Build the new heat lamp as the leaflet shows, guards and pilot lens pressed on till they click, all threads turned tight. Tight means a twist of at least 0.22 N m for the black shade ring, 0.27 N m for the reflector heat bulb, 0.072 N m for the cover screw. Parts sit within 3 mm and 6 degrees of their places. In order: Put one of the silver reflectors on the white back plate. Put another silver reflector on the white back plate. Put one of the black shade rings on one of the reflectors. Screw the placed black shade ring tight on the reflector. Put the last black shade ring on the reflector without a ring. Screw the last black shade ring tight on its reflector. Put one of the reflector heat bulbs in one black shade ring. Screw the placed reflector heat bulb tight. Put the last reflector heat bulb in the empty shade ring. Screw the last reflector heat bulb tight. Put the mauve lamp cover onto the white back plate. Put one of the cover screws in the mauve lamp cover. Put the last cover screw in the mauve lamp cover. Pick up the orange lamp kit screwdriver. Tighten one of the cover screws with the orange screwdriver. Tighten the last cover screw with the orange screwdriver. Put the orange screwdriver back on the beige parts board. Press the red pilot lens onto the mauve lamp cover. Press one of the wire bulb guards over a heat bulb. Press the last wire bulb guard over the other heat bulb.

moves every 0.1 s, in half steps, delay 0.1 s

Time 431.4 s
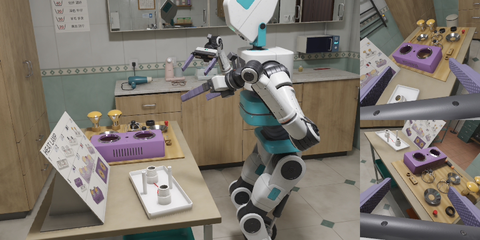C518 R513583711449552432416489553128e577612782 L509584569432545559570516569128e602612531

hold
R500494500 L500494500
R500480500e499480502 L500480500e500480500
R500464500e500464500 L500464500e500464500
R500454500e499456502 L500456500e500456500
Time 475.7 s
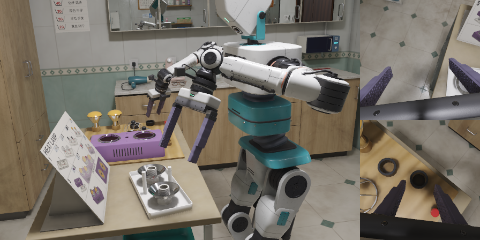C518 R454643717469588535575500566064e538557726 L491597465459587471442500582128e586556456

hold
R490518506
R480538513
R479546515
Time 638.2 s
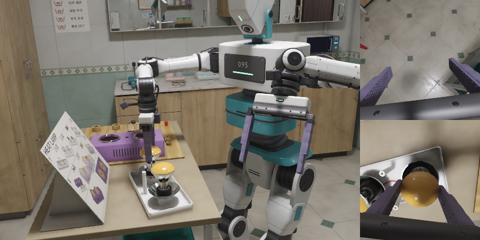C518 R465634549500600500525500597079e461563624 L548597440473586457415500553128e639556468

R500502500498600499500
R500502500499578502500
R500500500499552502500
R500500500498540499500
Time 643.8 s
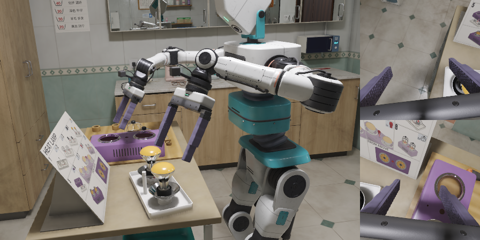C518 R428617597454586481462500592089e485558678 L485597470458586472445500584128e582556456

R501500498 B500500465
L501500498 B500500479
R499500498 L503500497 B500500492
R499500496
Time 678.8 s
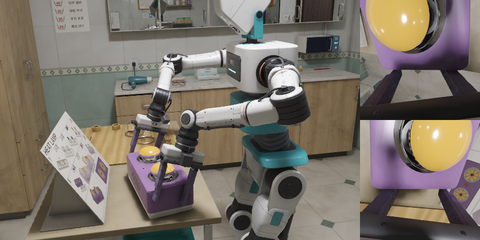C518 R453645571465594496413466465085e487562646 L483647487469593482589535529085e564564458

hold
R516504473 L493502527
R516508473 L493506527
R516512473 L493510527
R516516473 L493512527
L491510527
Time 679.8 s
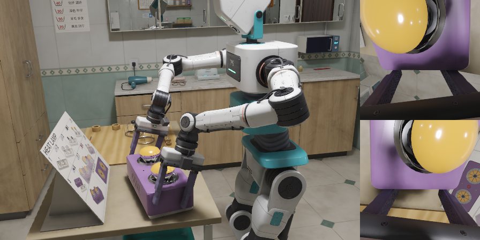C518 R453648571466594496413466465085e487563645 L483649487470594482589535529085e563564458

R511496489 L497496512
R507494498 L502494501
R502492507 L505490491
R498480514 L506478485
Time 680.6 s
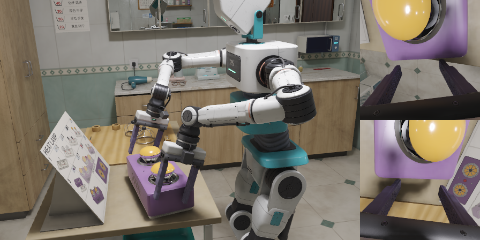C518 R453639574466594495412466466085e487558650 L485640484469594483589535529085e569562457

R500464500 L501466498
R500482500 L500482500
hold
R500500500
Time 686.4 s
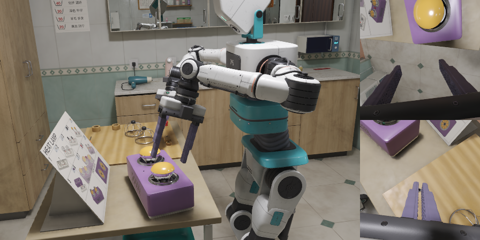C518 R470628614468583454417500556008e517560715 L485609484470594483589534529085e569556457

R488448406500494500500
R488450406499494502500
R488452406498492501500e448472424
R488454406498492499500
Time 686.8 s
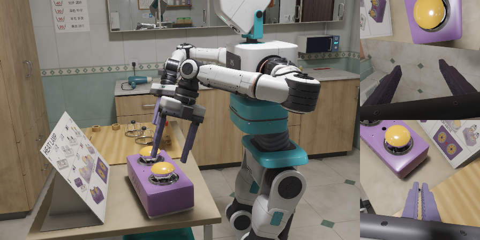C518 R467615590471583453414499552008e498554694 L485608484470594483589534529085e569556457

R489456404500494500500
R489458402499494502500
R490464400498492501500
R490472398498492501500
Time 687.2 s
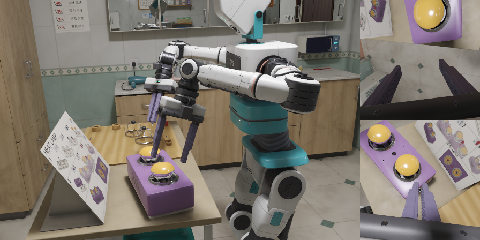C518 R465607571473583451412500547008e491550679 L485608484470594483589534529085e569556457

R490488398499490502500
R490504398499490502500e489500404
R494532405498490501500
R497558418498488501500
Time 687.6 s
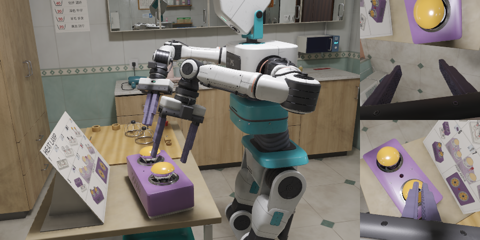C518 R463604546478583449408500540008e487550652 L485608484470594483589534529085e569556457

R499580442498490501500
R501590465499492502500
R500578484499494502500
R502558494
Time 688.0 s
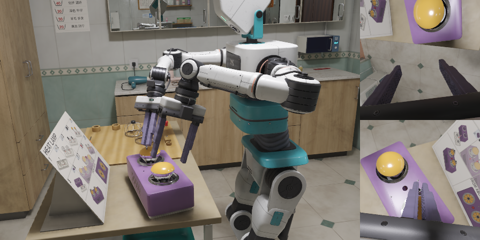C518 R463619535481583448406500534008e487558644 L485609484470594483589534529085e569556457

R502530499500498500500
R500510500
hold
hold
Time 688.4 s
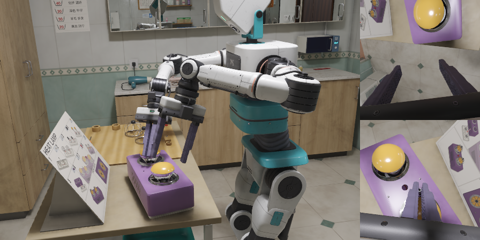C518 R463627534482583447405499532008e487562643 L485608484470594483589534529085e569556457

R494504484
R488508468
R488512460
R489512464498500499500
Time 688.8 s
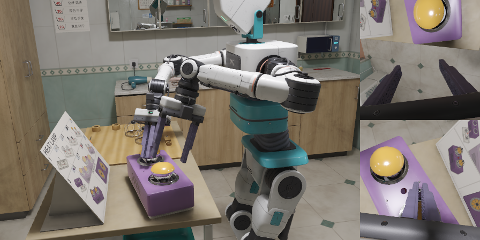C518 R462628530482583447405500532008e488563639 L485608484470594483589534529085e569556457

R492514477
R495514488
R499510496
hold
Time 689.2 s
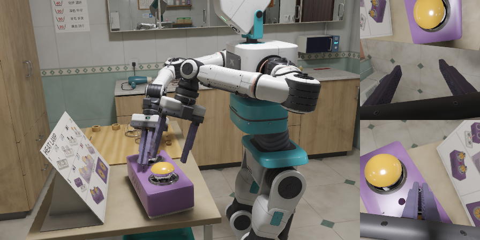C518 R460631524482583447405500532008e490566633 L485608484470594483589534529085e569556457

hold
hold
R500502500
R498506499502500499500
R498508499
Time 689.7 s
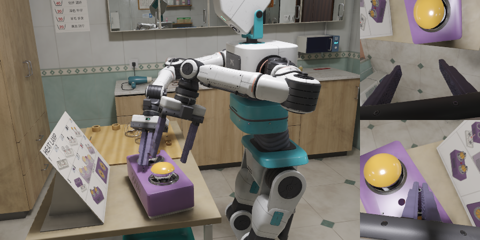C518 R460632524482583447405500532008e490567632 L485608484470594483589534529085e569556457

R500506500
R500506500
R500506500
R500506500
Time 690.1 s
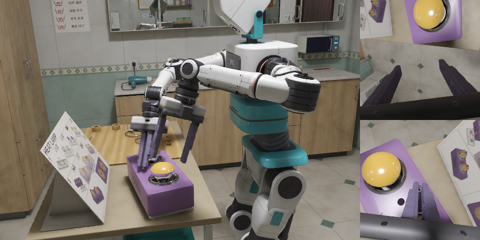C518 R460633524483583448405500532008e490567632 L485608484470594483589534529085e569556457

R500506500
R500506500
R501506498
R501504498
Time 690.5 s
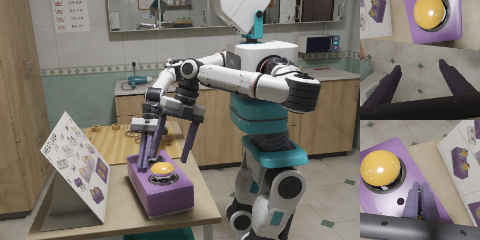C518 R460635525483583448405500532008e490568632 L485608484470594483589534529085e569556457

hold
hold
R501502498500500500512
hold
hold
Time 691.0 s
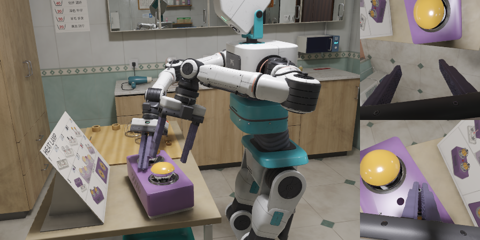C518 R460635525483584448405500532008e490568632 L485608484470594483589534529085e569556457

hold
hold
hold
R500486500
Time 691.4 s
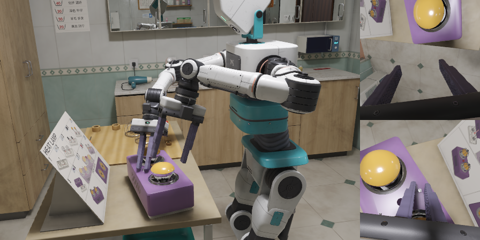C518 R460635524483583448405500532020e490568632 L485609484470594483589534529085e569556457

R499466502
R496444514500508500500
R491430533501520498500
R489428549501528496500
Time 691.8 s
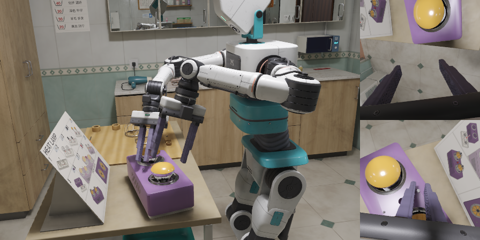C518 R459624528479583449408501539020e489561635 L485609484470594483589534529085e569556457

R490434560501532496500
R492446568502534494500e494448546
R496458576503536495500
R499470581503536495500
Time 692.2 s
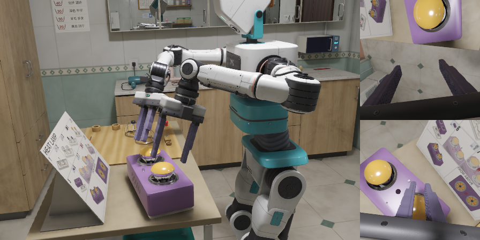C518 R457611543469585456421503561020e487550646 L485608484470594483589534529085e569556457

R502482583502534494500
R505492588502534494500
R507500591503536495500
R510510594503536495500
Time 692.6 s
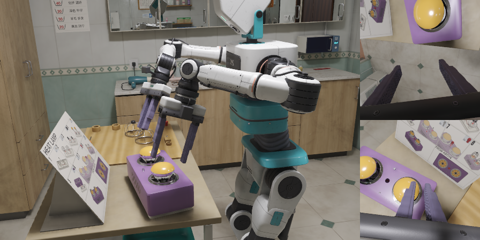C518 R458609562462586466440505580020e488546659 L485608484470594483589534529085e569556457

R513518597503534495500
R517524600503534495500e511494559
R518530602503536495500
R519534600503534495500
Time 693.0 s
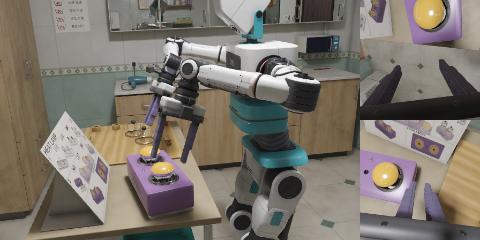C518 R462613584457588478464506593020e490545673 L485609484470594483589534529085e569556457

R521538599503532495500
R524540597503532495500
R524540596503532495500e519512551
R524542596503532495500e522514549
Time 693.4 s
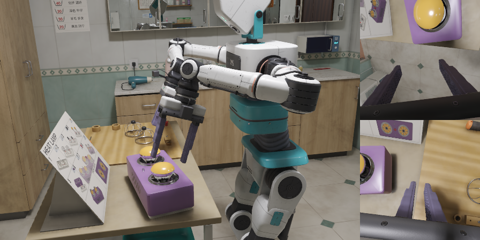C518 R467622605456589490488505599020e494548686 L485608484470594483589534529085e569556457

R525542594503532495500e524518550
R527542594502532494500e530520551
R528542595502532494500e534518552
R529542593503532495500
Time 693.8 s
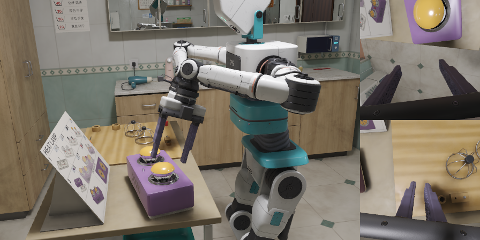C518 R473631626459591501513504599020e501553699 L485608484470594483589534529085e569556457

R531540593503532495500
R531538593503532497500
R531534591503534497500
R529528578503530497500
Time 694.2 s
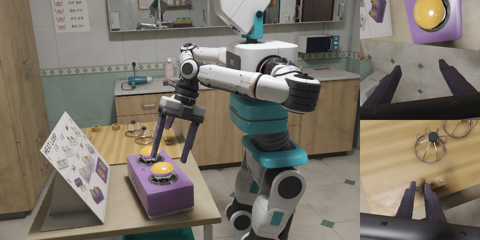C518 R479639647463592513538502593020e511558711 L485608484470594483589534529085e569556457

R522520558501522496500
R515512537501514496500
hold
hold
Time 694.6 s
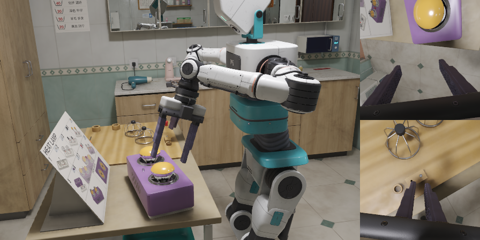C518 R483642656467593517548501588020e517559715 L485608484470594483589534529085e569556457

R498500499
hold
R490504506
R472514513502500501500e497496497
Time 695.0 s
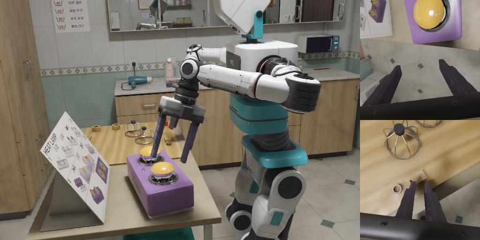C518 R482643656467593517548501588020e517560715 L485608484470594483589534529085e569556457

R462526517
R465536515
R474538512
R486532507
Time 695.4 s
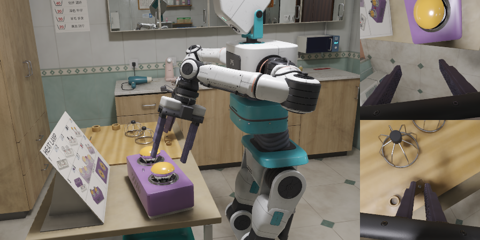C518 R475649659467593518548500588020e517560715 L485609484470594483589534529085e569556457

R493524504
R495518505
R495510503
R498504499
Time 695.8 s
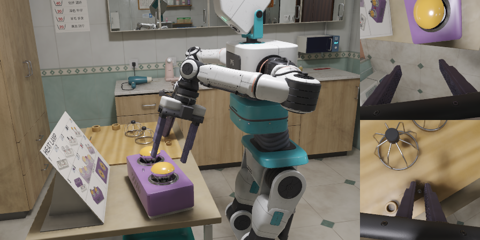C518 R473654660467593518548500588020e516562714 L485608484470594483589534529085e569556457

hold
hold
R500500500500502500481
hold
R500500500500500500500
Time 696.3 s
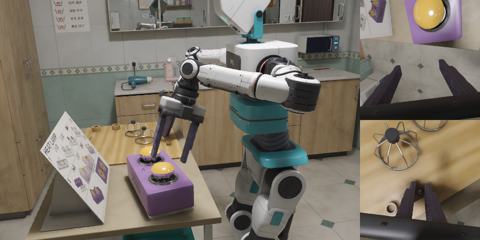C518 R473654660467593518549500587020e516563714 L485608484470594483589534529085e569556457

hold
hold
hold
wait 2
R500482500
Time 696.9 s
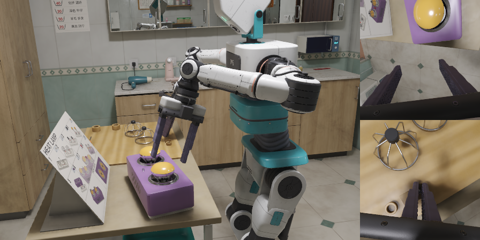C518 R473654660467593518549500587008e516563714 L485608484470594483589534529085e569556457

R500464500
R499454502
R499448504
R496434507e516470510 Le500502500
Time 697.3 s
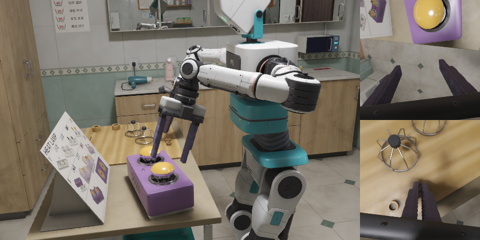C518 R473646660467593518548500587008e518559716 L485608484470594483589534529085e569556457

R496420507
R496416507
R496422507
R498440506
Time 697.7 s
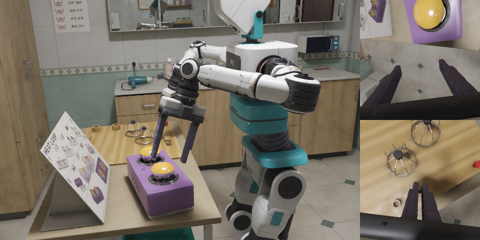C518 R472631662467593518548501588008e522554718 L485609484470594483589534529085e569556457

R501458504
R501478502
hold
hold
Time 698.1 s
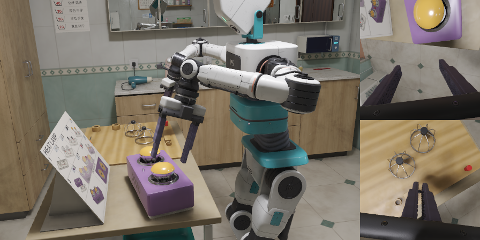C518 R472621663467593518549500587008e524552719 L485608484470594483589534529085e569556457

hold
B500500503
B500500512
B500500523
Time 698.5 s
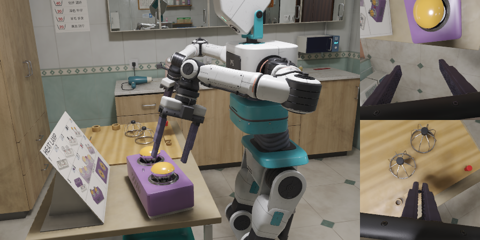C518 R471621661467593518547500588008e522552719 L487608482470594482589534530085e571556457

B500500535
R499498498 L501500498 B500500546
L502500499 B500500556
L502500499 B500500563
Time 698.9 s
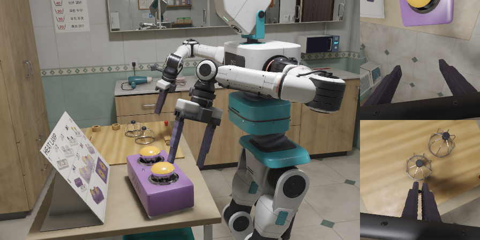C518 R464621648465593514537500593008e511552712 L500608472472594479585534540085e584556456

B500500569
R501500498 B500500573
B500500575
B500500575
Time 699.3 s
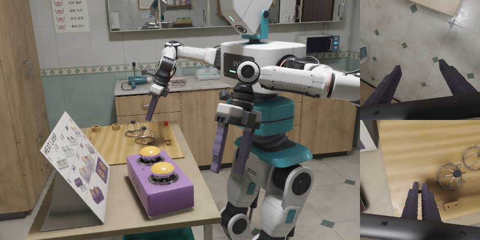C518 R456621620463593506516500599008e488552694 L529608456477594473574534558085e614556459

B500500573
B500500568
B500500561
L500500500 B500500554
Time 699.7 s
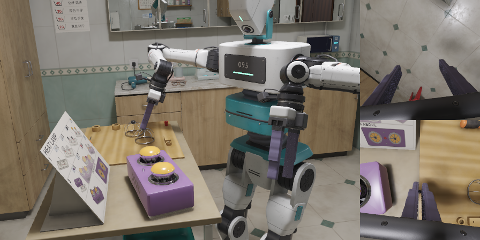C518 R454621592462593498494500600008e468552670 L561608448483594469560535572085e643556469

R499500502 B500500545
B500500534
L498500499 B500500522
B500500510
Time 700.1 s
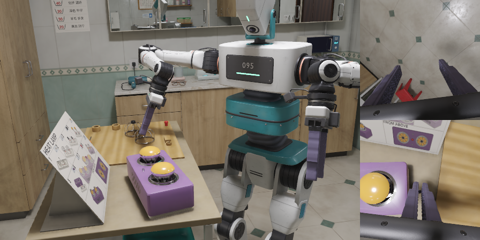C518 R455621575463593493481500598008e458552651 L581608446488594467550535580085e662556480

R499500502 L498500501
L498500501
hold
R500500500
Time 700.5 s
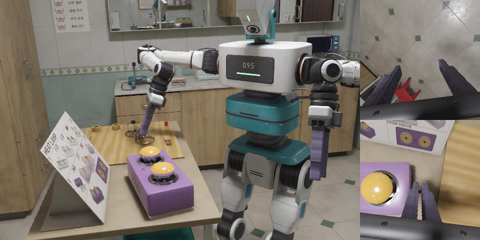C518 R455621575463593493481500598008e458552651 L580608446488594467549534580085e662556480

hold
hold
R511486482500492500500
R525472461500482500500
R537468446500472500500
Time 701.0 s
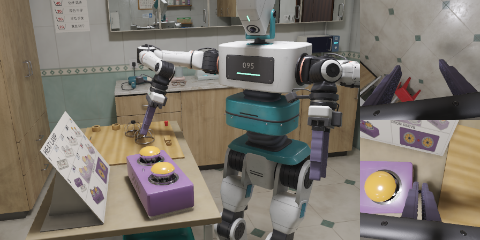C518 R457618572463593491476500597008e457551650 L580608446488594467549534580085e662556480

R548470436500468500500
R555478434500466500500
R556490436500464500500e495480441
R559502441499464498500
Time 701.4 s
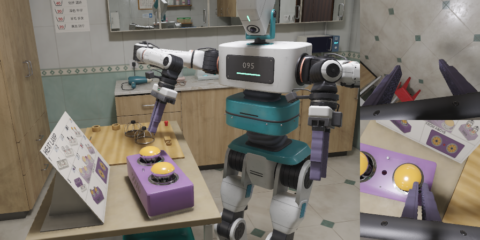C518 R468613558466592483453499588008e455547637 L581609446488594467549534580085e662556480

R558510447499464498500
R554522454500464500500
R548530459498464499500
R542538466498464499500
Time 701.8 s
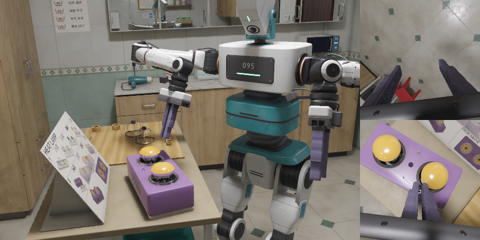C518 R480616547472593474431499572008e455546625 L581608446488594467549534580085e662556480

R534544474500466500500e496516484
R521546485500468500500e500516494
R513540491500474500500
R505524497499486498500
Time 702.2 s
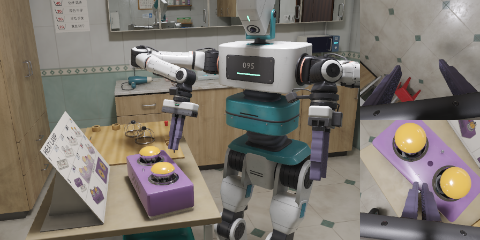C518 R487626542480593468415499552008e454550621 L581609446488594467549534580085e662556480

hold
hold
hold
R490504483
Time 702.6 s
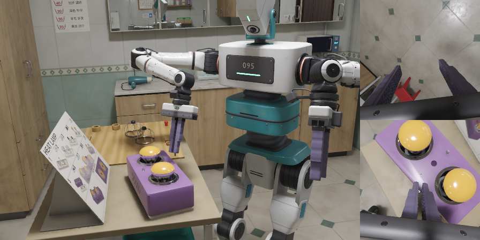C518 R487628542482593467413500549008e454552622 L581608446488594467549534580085e662556480

R480508466
R478510459499500502500
R479510461
R486514474
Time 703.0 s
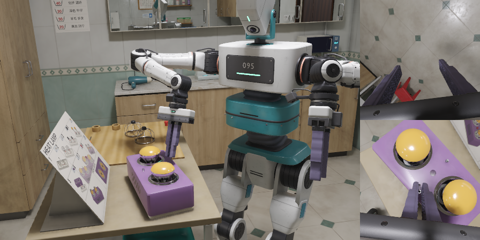C518 R483630533481593467413499549008e454553617 L581609446488594467549534580085e662556480

R493516488
hold
hold
R500500500
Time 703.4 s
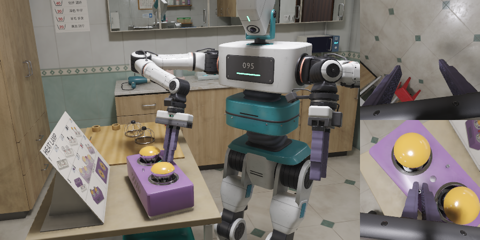C518 R482632532481592467413499549008e455554616 L581608446488594467549534580085e662556480

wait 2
R502504501
R502508501502498499500
R500508500
R498506499
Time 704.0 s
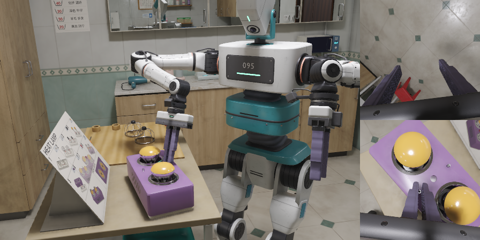C518 R482633532481593467412499548008e455555616 L581608446488594467549534580085e662556480

R500506500
R500506500
R500504500
R500506500
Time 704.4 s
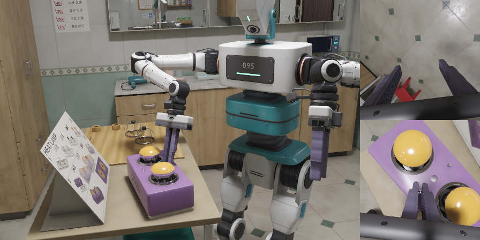C518 R482634532482593468412499548008e455555615 L581608446488594467549534580085e662556480

R500508500
R500510500
hold
hold
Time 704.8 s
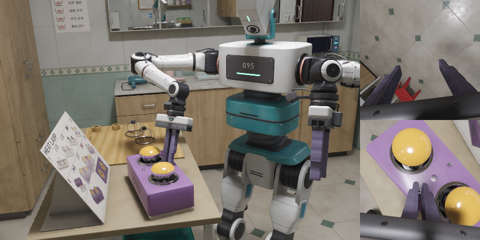C518 R482635532482593468412499548008e455556615 L581608446488594467549534580085e662556480

R500500500
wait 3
R500500500500500500511
hold
hold
